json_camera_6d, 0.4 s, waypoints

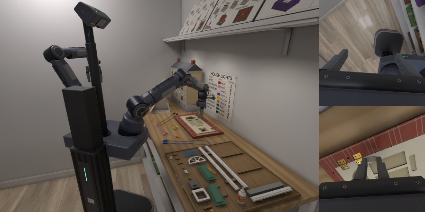R 342 72 1403, 2 95 32, -5 32 -95, 21. L -525 -206 1407, 3 95 32, 94 8 -34, 110. Base. Camera 1471, -3 -95 -32
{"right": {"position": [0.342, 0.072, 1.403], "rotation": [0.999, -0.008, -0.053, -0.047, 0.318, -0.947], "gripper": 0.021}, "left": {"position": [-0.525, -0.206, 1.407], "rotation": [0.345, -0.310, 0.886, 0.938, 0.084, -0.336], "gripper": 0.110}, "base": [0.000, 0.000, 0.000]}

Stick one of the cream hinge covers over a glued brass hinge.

{"right": {"position": [0.315, 0.059, 1.475], "rotation": [0.976, -0.088, 0.198, 0.215, 0.300, -0.929], "gripper": 0.000}, "left": {"position": [-0.524, -0.206, 1.406], "rotation": [0.345, -0.310, 0.886, 0.938, 0.084, -0.336], "gripper": 0.110}, "base": [0.000, 0.000, 0.001]}
